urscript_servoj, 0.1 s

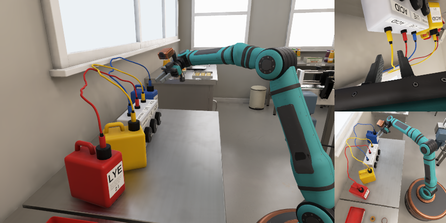R joints 22 22 76 64 93 -100, 870 -118 247, 24 87 -43, -96 27 0, 30. Camera 180 866 497, 52 -79 -34, -84 -54 -2
servoj([0.3924, 0.3820, 1.3178, 1.1127, 1.6227, -1.7433])
rq_move(185)

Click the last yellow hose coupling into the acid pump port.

halt
